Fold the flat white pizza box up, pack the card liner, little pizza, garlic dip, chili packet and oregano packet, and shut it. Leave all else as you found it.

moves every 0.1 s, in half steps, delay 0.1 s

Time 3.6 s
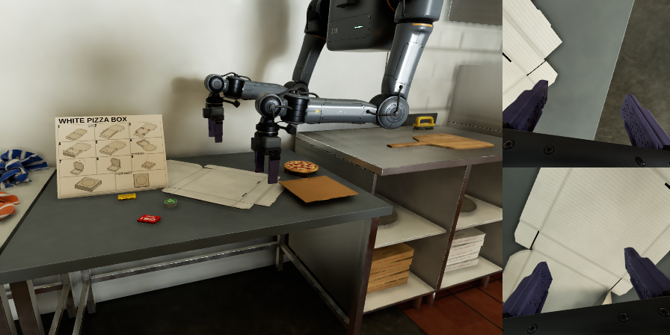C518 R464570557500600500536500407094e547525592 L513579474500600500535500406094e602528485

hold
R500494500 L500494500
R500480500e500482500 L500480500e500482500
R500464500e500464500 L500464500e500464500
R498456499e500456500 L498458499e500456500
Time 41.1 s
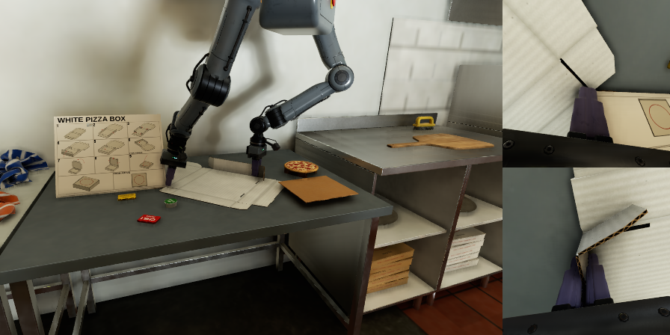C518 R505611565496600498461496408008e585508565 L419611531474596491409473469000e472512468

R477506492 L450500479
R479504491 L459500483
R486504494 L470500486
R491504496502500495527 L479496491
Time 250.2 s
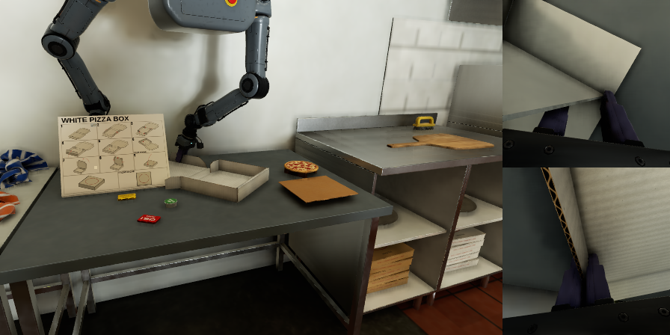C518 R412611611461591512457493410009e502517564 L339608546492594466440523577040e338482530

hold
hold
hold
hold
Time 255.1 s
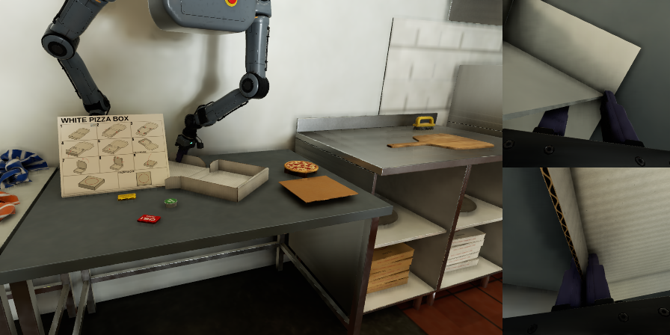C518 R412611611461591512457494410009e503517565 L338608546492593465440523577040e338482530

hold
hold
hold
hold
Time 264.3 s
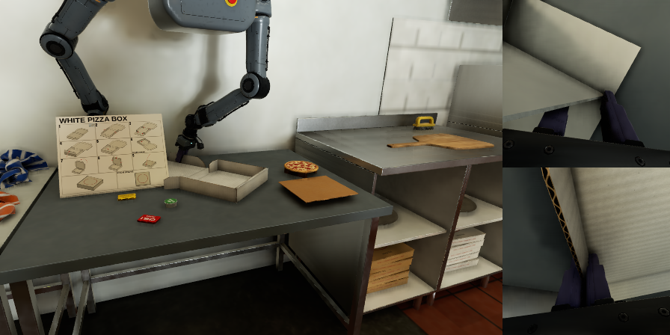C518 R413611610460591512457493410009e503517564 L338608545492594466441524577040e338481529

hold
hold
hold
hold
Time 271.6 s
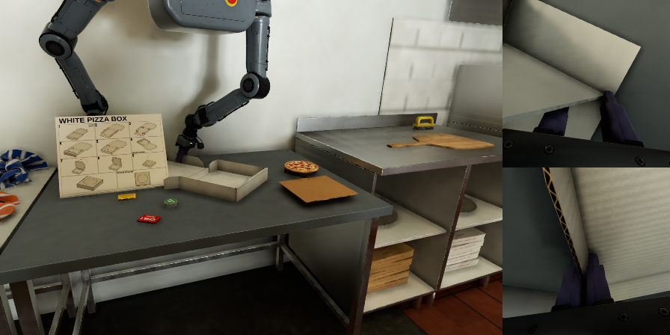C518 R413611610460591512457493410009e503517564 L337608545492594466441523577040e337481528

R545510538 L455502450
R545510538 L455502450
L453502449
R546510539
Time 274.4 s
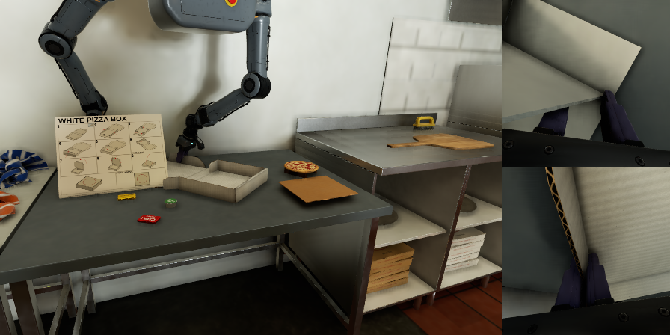C518 R414611609460591512457493410009e504517563 L337608544493594466440524577040e337481528

hold
hold
hold
hold
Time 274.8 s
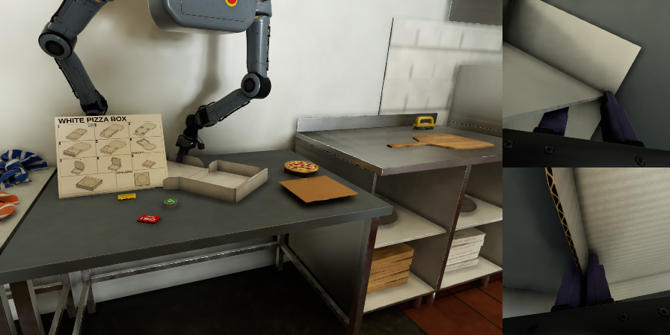C518 R413611609460591512457493410009e504517563 L337608544493594466440524577040e337481528

hold
hold
hold
hold
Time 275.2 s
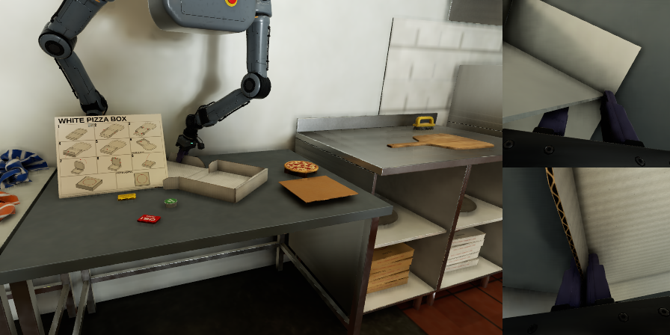C518 R414611609460591512457493410009e504517563 L337608544493594466440524577040e337481528

hold
hold
hold
hold
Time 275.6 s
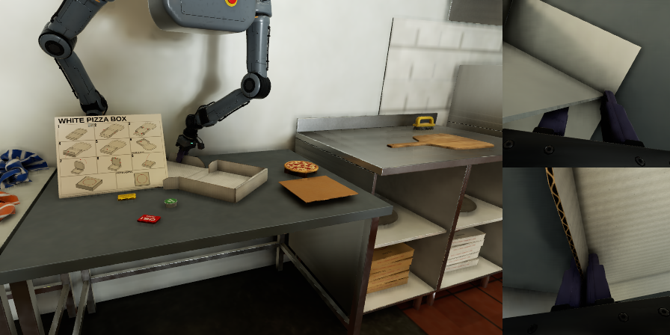C518 R414611609460591512457493410009e504517563 L337608544493594466440524577040e337481528

hold
hold
hold
hold
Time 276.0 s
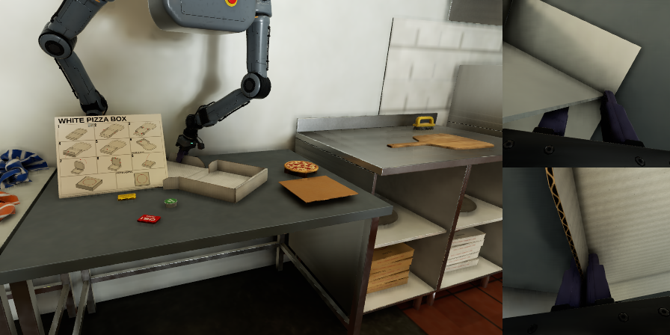C518 R414611609460591512457493410009e504517563 L337608544493594466440524577040e337481528

R545510541
hold
hold
hold
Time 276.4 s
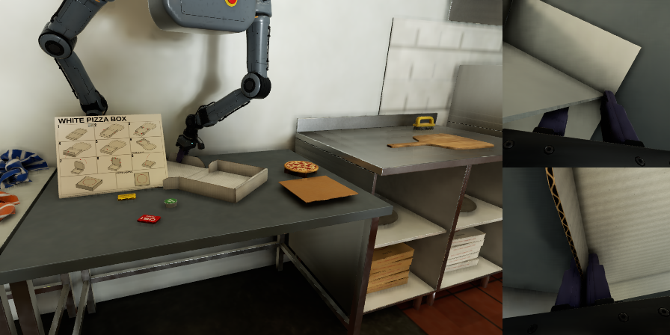C518 R414611609460591512457493410009e504517563 L337608544493594466440524577040e337481528

hold
hold
hold
hold
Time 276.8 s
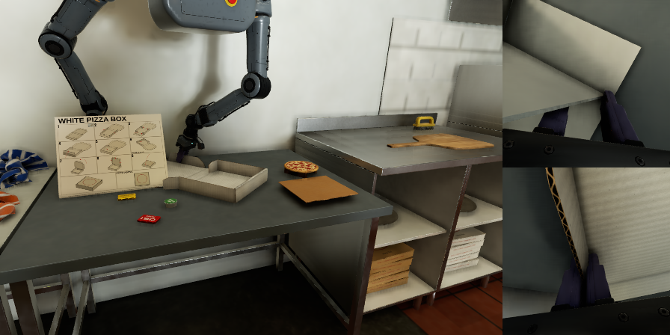C518 R414611609460591512457493410009e504517563 L337608544493594466440524577040e337481528

hold
hold
hold
hold
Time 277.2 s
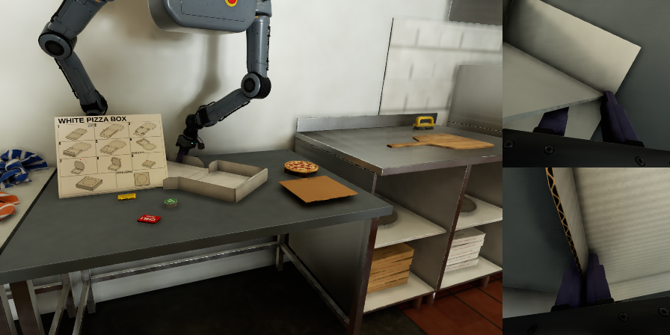C518 R414611609460591512457493410009e504517563 L337608544493594466440524577040e337481528

hold
hold
hold
hold
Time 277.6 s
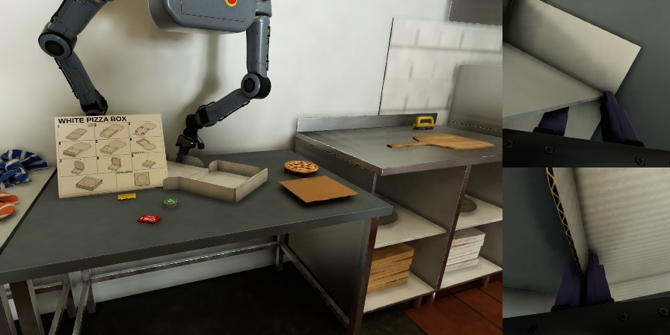C518 R414611609460591512457493410009e504517563 L337608544493594466440524577040e337481528

hold
hold
hold
hold
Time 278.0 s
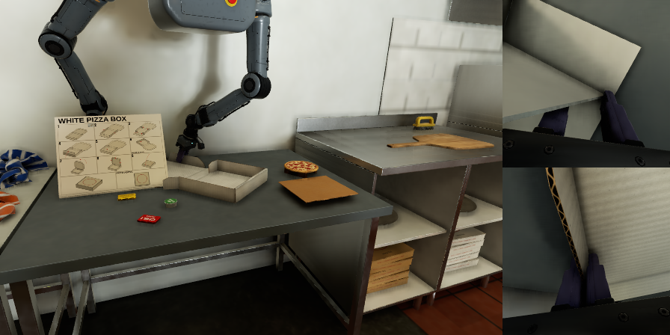C518 R414611609460591512457493410009e504517563 L337608544493594466440524577040e337481528

hold
hold
hold
hold
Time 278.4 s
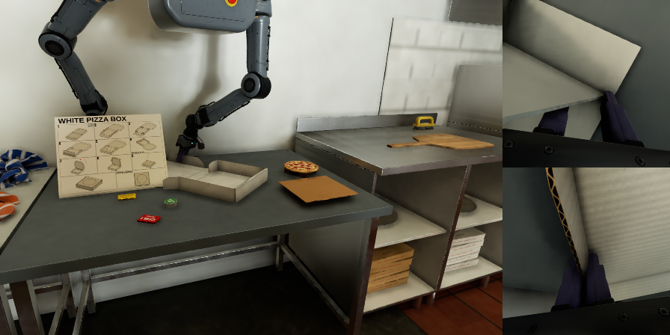C518 R414611609460591512457493410009e504517563 L337608544493594466440524577040e337481528

L455500450
R547512542
hold
hold
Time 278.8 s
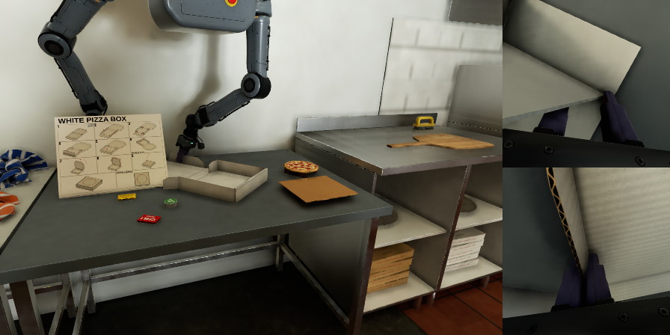C518 R414611609460591512457493410009e504517563 L337608544493594466440523577040e337481528

hold
hold
hold
hold
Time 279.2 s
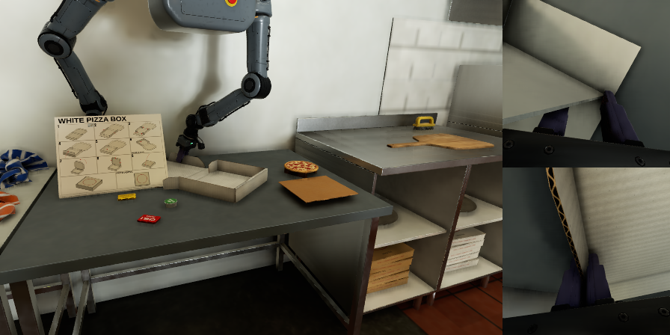C518 R414611609460591512457493410009e504517563 L337608544493594466440523577040e337481528

hold
hold
hold
hold
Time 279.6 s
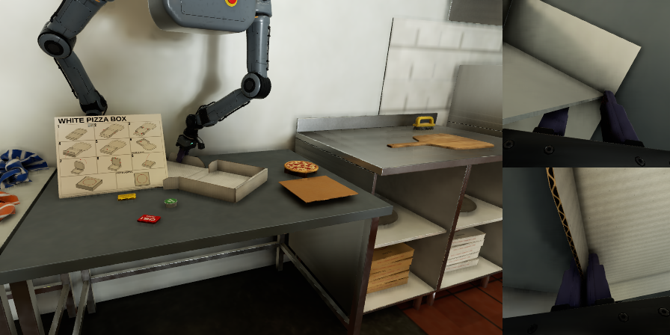C518 R414611609460591511457493410009e504517563 L337608544493594466440523577040e337481528

hold
hold
hold
hold
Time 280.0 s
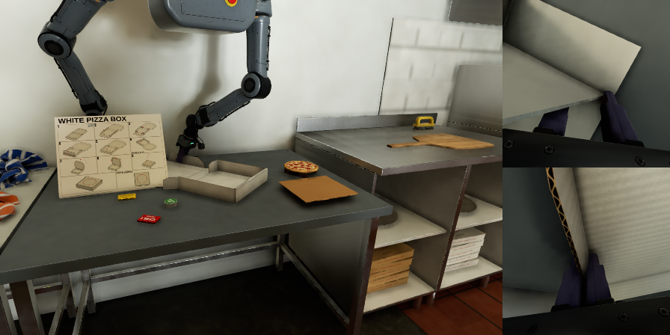C518 R414611609460591512457493410009e504517563 L337608544493594466440523577040e337481528

hold
hold
hold
hold
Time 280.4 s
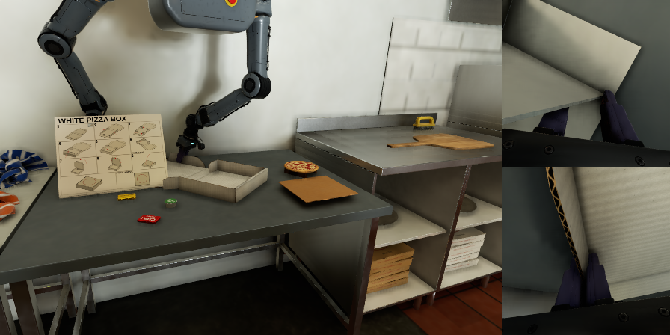C518 R414611609460591512457493410009e504517563 L337608544493594466440523577040e337481528

hold
hold
hold
hold
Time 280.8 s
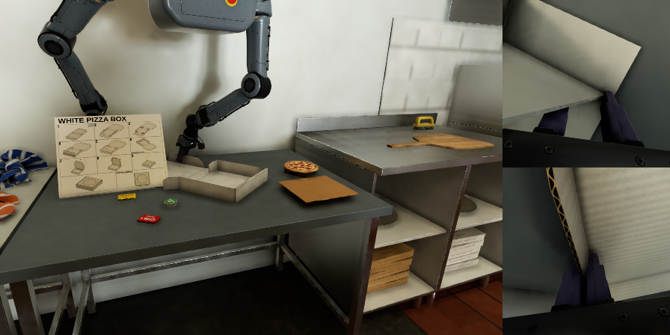C518 R414611609460591512457493410009e504517563 L337608544493594466440523577040e337481528

hold
hold
hold
hold
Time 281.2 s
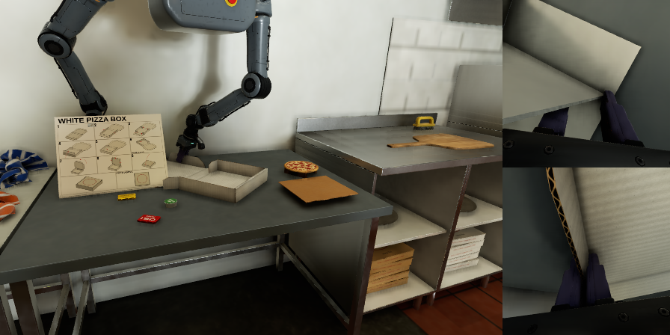C518 R414611609460591512457493410009e504517563 L337608544493594466440523577040e337481528

hold
hold
hold
hold
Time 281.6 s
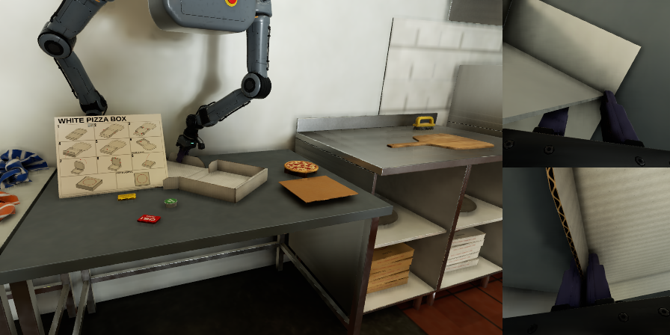C518 R414611609460591512457493410009e504517563 L337608544493594466440523577040e337481528

hold
hold
hold
hold
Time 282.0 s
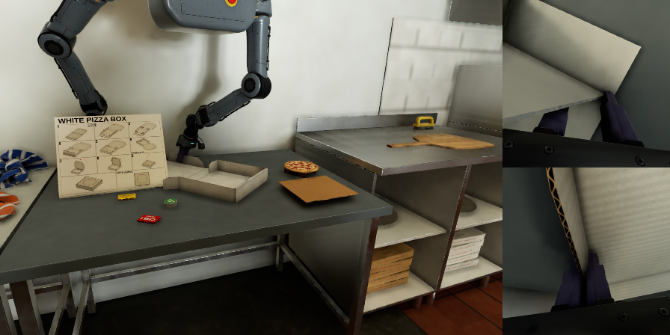C518 R414611609460591512457493410009e504517563 L337608544493594466440523577040e337481528

hold
hold
hold
hold
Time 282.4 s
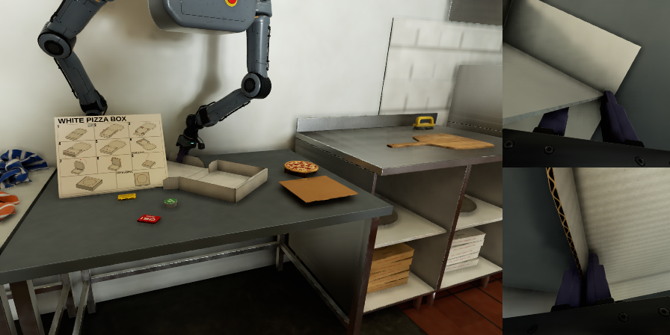C518 R414611609460591512457493410009e504517563 L337608544493594466440523577040e337481528

hold
hold
hold
hold
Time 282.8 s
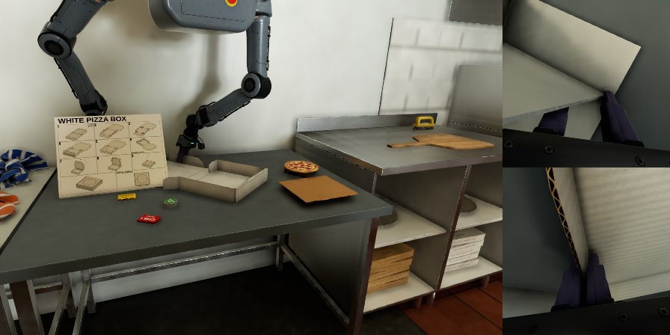C518 R414611609460591512457493410009e504517563 L337608544493594466440523577040e337481528

hold
hold
hold
hold
